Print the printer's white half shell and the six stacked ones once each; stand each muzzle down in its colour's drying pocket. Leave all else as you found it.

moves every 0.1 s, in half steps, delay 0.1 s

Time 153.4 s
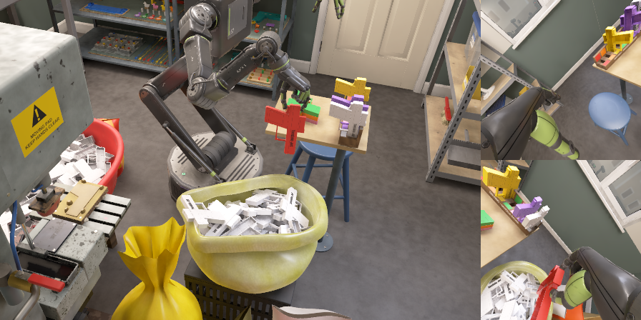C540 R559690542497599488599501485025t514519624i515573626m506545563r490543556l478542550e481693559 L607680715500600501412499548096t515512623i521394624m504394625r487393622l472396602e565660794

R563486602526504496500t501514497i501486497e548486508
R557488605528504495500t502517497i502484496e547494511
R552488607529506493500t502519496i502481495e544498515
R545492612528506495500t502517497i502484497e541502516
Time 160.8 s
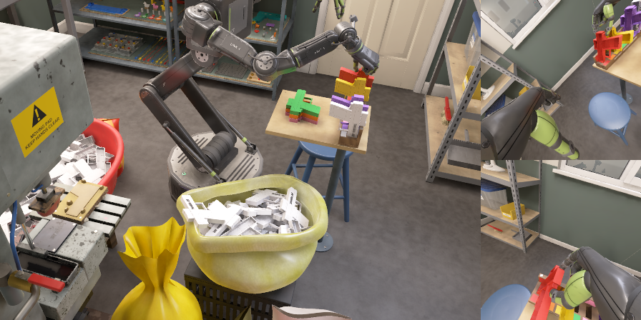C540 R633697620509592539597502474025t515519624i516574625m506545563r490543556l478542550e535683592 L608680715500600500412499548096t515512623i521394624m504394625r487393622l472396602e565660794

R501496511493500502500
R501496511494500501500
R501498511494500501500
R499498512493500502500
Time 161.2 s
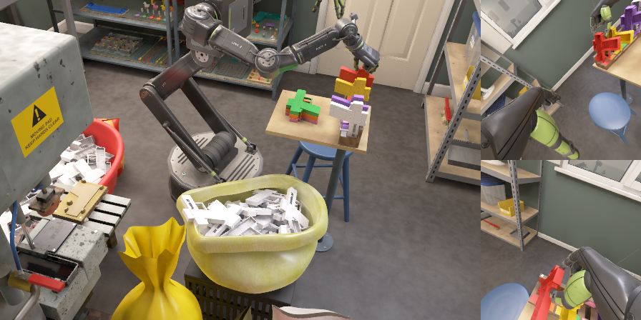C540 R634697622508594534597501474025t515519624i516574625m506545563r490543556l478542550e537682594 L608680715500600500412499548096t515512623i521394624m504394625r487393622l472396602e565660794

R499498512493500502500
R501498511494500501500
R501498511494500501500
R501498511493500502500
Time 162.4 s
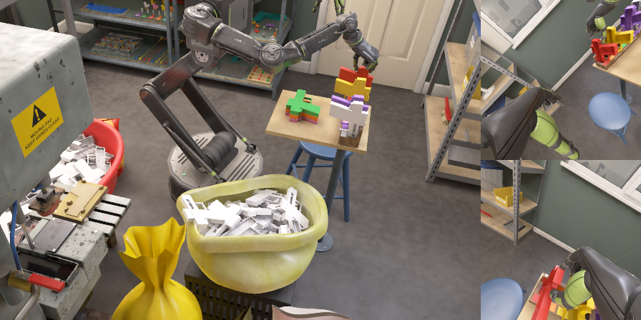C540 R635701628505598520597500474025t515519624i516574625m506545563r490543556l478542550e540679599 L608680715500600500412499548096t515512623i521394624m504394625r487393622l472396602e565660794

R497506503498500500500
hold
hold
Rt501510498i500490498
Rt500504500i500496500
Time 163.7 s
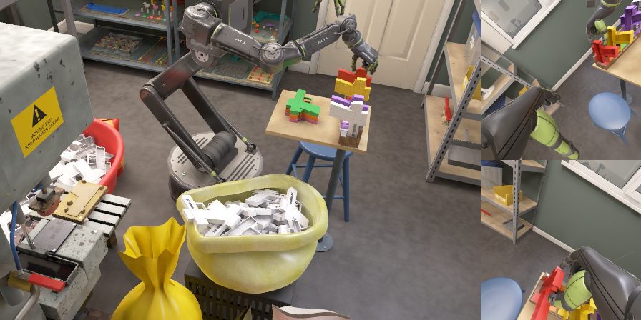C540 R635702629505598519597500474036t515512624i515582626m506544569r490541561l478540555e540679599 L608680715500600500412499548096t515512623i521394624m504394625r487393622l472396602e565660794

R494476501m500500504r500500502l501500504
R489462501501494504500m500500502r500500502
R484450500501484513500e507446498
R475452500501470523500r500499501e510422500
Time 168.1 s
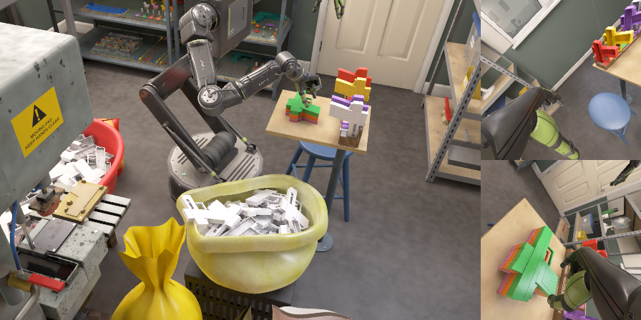C540 R584726603540588477549500587040t515509624i515585626m506544574r490540566l479539560e489706567 L607680715500600500412499548096t515512623i521394624m504394625r487393622l472396602e565660794

R515536489
R510526492
R505514495
hold
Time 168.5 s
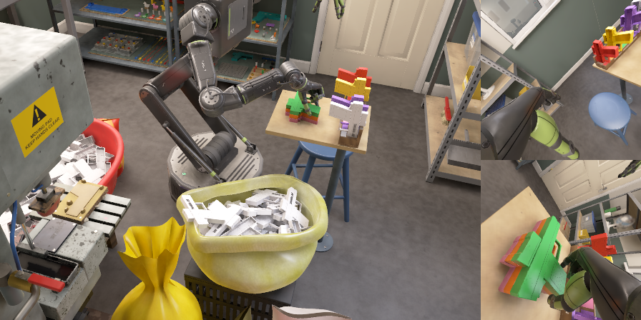C540 R586732602540588477549500587040t515509624i515585626m506544574r490540566l479539560e489708569 L607680715500600500412499548096t515512623i521394624m504394625r487393622l472396602e565660794

hold
R498498500t500506500i500496500
hold
Ri500496500
Rt500504500i500495500
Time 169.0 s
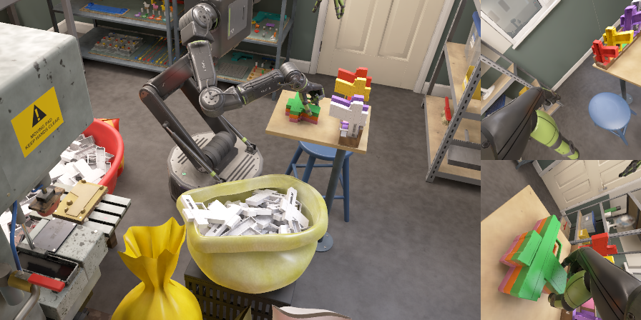C540 R587732602541588477549500587035t515513624i515582626m506544574r490540566l479539560e489708569 L607680715500600500412499548096t515512623i521394624m504394625r487393622l472396602e565660794

Ri500495500
Rt500503500i500495500
Rt501502500
Rt501511498i501488498m500500498r500500498l500500498
Rt502519497i503481496m500500497r500500497
Rt502522496i503479495m500500497r500500497l501500497
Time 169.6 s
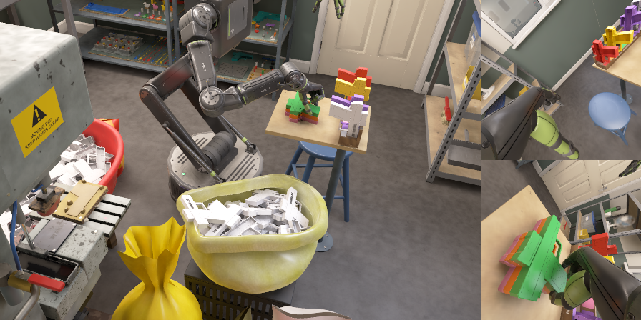C540 R587732602541588477549500587028t515517624i515576625m506544573r490540565l479540559e489708569 L607680715500600500412499548096t515512623i521394624m504394625r487393622l472396602e565660794

Rt501523495i502478495m500500497r500500497
R499490498m500500497r500500497l501500498
R498480500m500500497r500500497l500500498
R498468500m500500497r500500497l500500498
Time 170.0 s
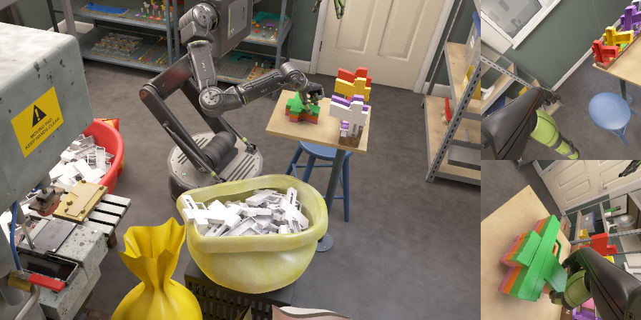C540 R587732602541588477549500587028t515517624i515576625m506544569r490540562l479540556e489708569 L607680715500600500412499548096t515512623i521394624m504394625r487393622l472396602e565660794

R498464500
R498466500m500500497r500501497l500501498
R498474500
hold
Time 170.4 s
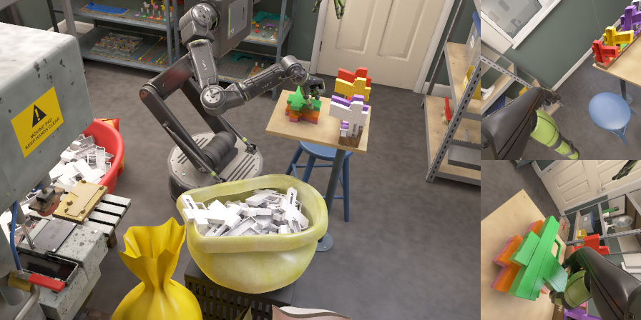C540 R587725602541588477549500587028t515517624i514576625m506544566r490540559l479540554e491706568 L607680715500600500412499548096t515512623i521394624m504394625r487393622l472396602e565660794

Rm500501498r499501499l500501498
R498498500
hold
R497498497r500501499
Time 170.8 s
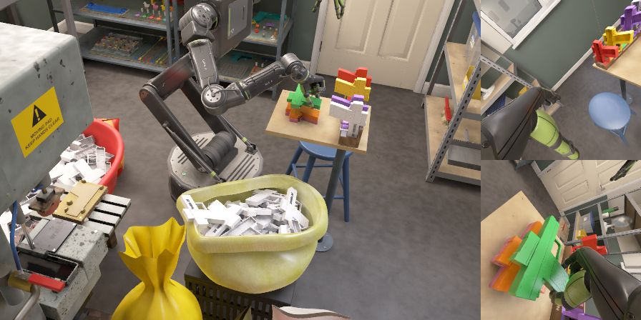C540 R587724601541588477549500587028t515517624i514576625m506545563r490541557l478541551e491705567 L607680715500600500412499548096t515512623i521394624m504394625r487393622l472396602e565660794

R492496484503506495500
R482494463507514489500e454510495
R467492434509526480500
R456492413513536472500
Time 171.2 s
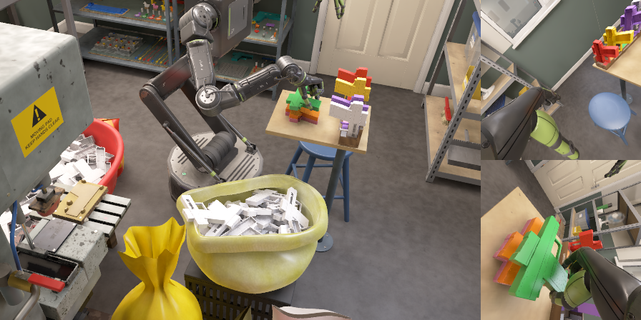C540 R585723596544587476556494583028t515517624i514576625m506545563r490542556l478541551e486706567 L608680715500600500412499548096t515512623i521394624m504394625r487393622l472396602e565660794

R444490400514544468500
R439488396510546467500
R436488402508546469500e382492512
R432486407505548472500e394504528
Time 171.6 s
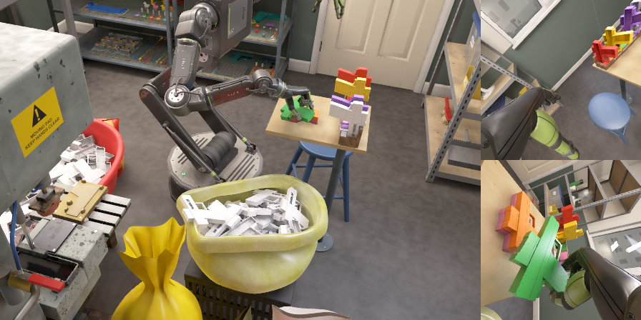C540 R573721573554578467576472559028t515517624i514576625m506545563r490542556l478541551e460705565 L607680715500600500412499548096t515512623i521394624m504394625r487393622l472396602e565660794

R427486412500550473500e408524549
R422486415498552473500e422550574
R419486418497552477500e444572593
R414486421495554480500e466580605
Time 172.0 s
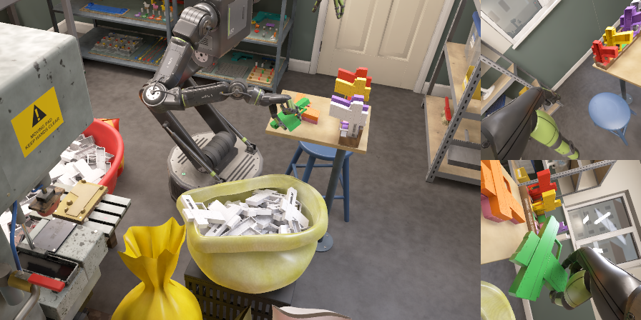C540 R557717554553567448585455529028t514517624i514576625m506545563r490542556l478541551e440710575 L607680715500600500412500548096t515512623i521394624m504394625r487393622l472396602e565660794

R409488426492558482500
R404490429492558484500
R401490434493558486500
R401490441495558488500
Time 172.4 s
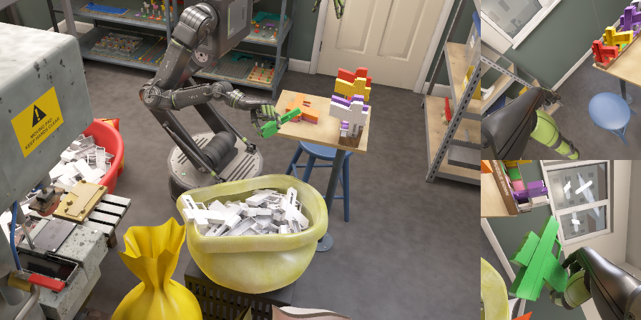C540 R536714537536558427583444497028t514517624i514576625m506545563r490542556l478541551e434725597 L607680715500600500412500548096t515512623i521394624m504394625r487393622l472396602e565660794

R398490444495558488500
R398490446494558490500
R395492449496558493500e564536565
R396496456499556494500e539518534
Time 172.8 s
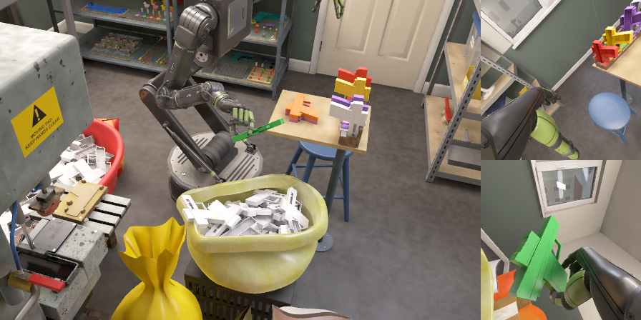C540 R512711524506552415570437467028t514517624i514576625m506545563r490542556l478541551e443736617 L607680715500600500412500548096t515512623i521394624m504394625r487393622l472396602e565660794

R395496460501556494500e511506507
R390496461501556494500e516506500
R387498464503554495500e522506495
R390500469509550496500e526506488
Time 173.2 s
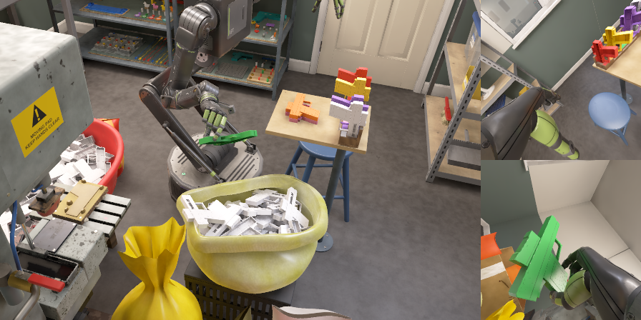C540 R487710516474552419549434443028t514517624i514576625m506545563r490542556l478541551e447738620 L607680715500600500412500548096t515512623i521394624m504394625r487393622l472396602e565660794

R387502472512550495500e528504478
R387506474514548493500
R386508478518546492500
R385510480523544491500
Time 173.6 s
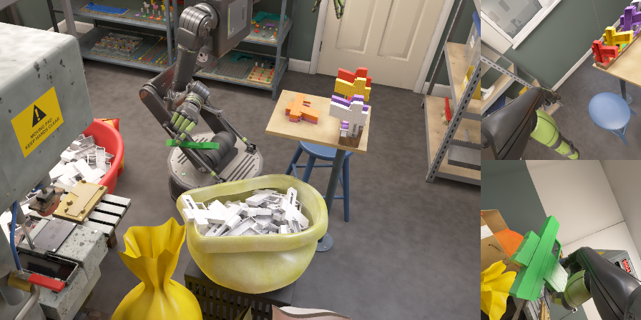C540 R461710511450560437522438424028t514517624i514576625m506545563r490542556l478541551e451738616 L607680715500600500412500548096t515512623i521394624m504394625r487393622l472396602e565660794

R384512484526540488500
R382514485528538486500
R383514490531536485500e488474439
R384516494531534483500e480468437
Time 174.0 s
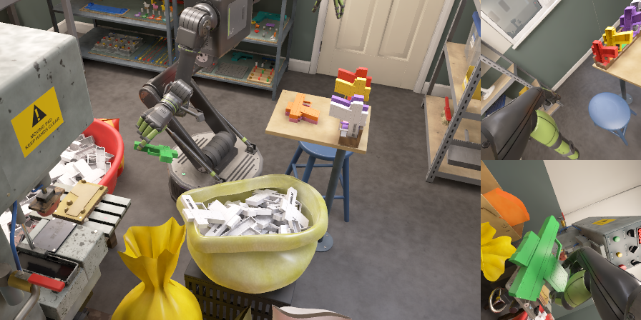C540 R434713508442574466493454412028t514517624i514576625m506545563r490542556l478541551e452736605 L607680715500600500412500548096t515512623i521394624m504394625r487393622l472396602e565660794

R381518498533534481500t500522495r500501500e476462437
R378520501534532478500e472456438
R379518505533530475500
R386520505532526477500
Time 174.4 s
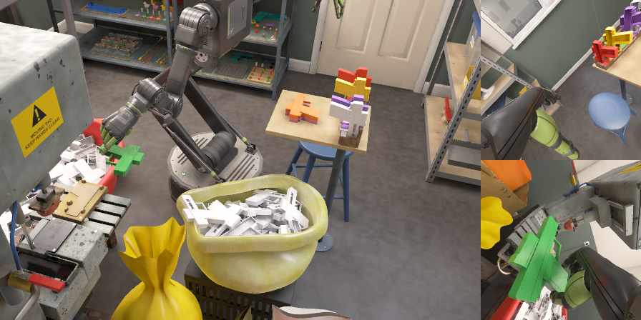C540 R408718510450587500465480408028t513517624i514576625m506545563r490543556l478541551e447727591 L607680715500600500412500548096t515512623i521394624m504394625r487393622l472396602e565660794

R401524492528522480500
R420528474520516486500
R447530456510508494500
R470530445504502499500t503522495
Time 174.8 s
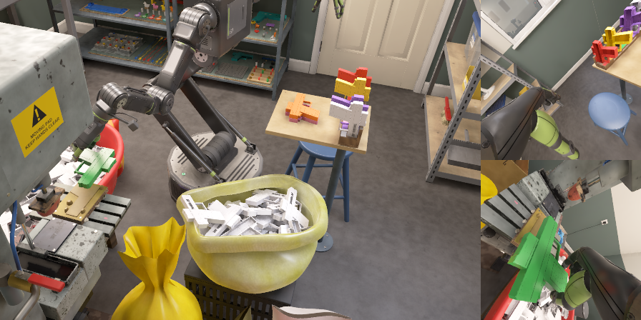C540 R388724507464591523451503413028t513517624i514576625m506545563r490543556l478541551e440715580 L607680715500600500412500548096t515512623i521394624m504394625r487393622l472396602e565660794

R485522451
R494514466
R500506484498500501500
hold
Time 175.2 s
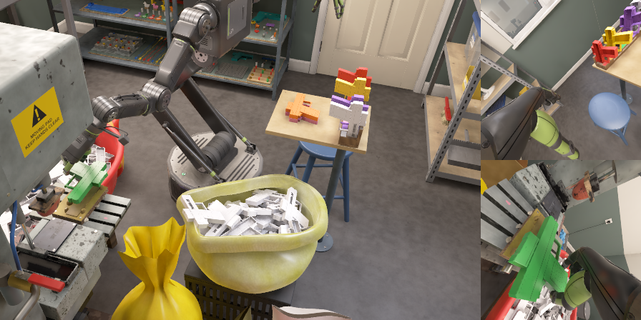C540 R385729498465590525450504413028t514517624i514576625m506545563r490543556l478541551e438708574 L607680715500600501412500548096t515512623i521394624m504394625r487393622l472396602e565660794

hold
R502498500
hold
hold
hold
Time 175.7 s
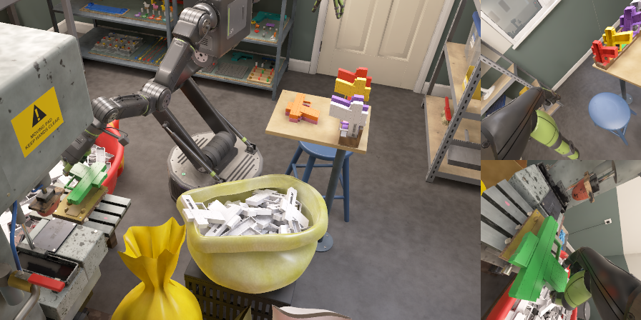C540 R385729498465590524450503413028t514517624i514576625m506545563r490543556l478541551e438708574 L607680715500600501412500548096t515512623i521394624m504394625r487393622l472396602e565660794

hold
hold
R506496501
hold
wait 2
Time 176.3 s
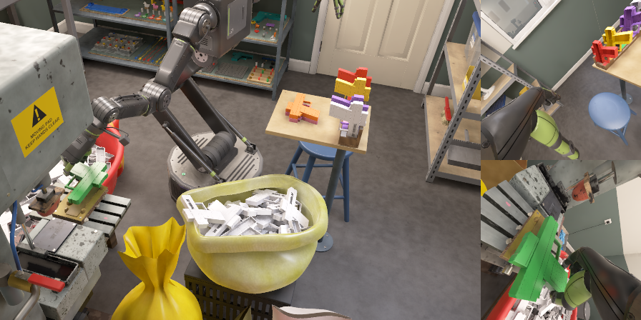C540 R385729498465590524450503413028t514517624i514576625m506545563r490543556l478541551e438708574 L607680715500600501412500548096t515512623i521394624m504394625r487393622l472396602e565660794

R499500489
R496504474498502500500
R496510464
R495516462496502499500
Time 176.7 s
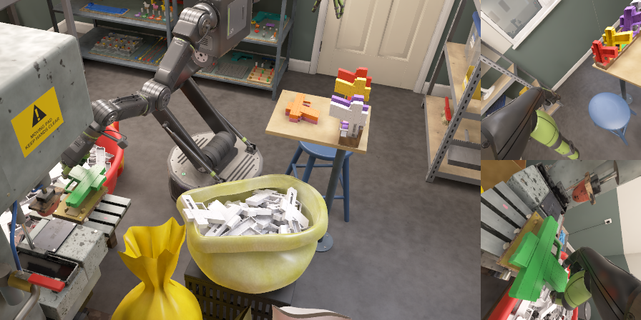C540 R384730493465591524449503414028t514517624i514576625m506545563r490543556l478541551e438704571 L607680715500600501412500548096t515512623i521394624m504394625r487393622l472396602e565660794

R496518474
R499518487
R500514498
R502508500t502517497i502483497
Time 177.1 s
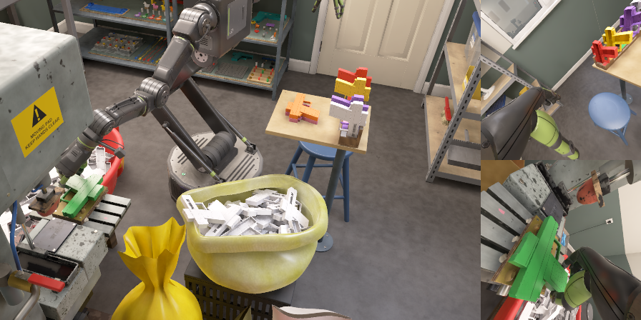C540 R383734489466591523449502414028t514517624i514576625m506545563r490543556l478541551e438701569 L607680715500600501412500548096t515512623i521394624m504394625r487393622l472396602e565660794

R502504500t501506499i501494499
Rt500499500i500501500
Rt500497500i500503500
Rt500495500i500504500
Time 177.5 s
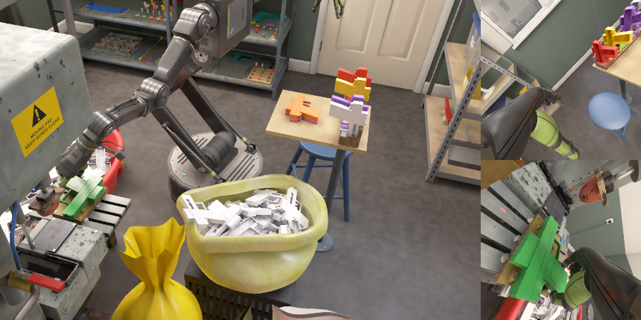C540 R383736489466591523449502414031t514516624i514578625m506545563r490543556l478541551e438701569 L607680715500600501412500548096t515512623i521394624m504394625r487393622l472396602e565660794

Rt501493500i501508500m500499505r500499502l500500503
Rt501495500i501506500m500500506r500498506l500499503
Ri500503500m500500506r500499504l501498506
R504494501m500500506l500499503
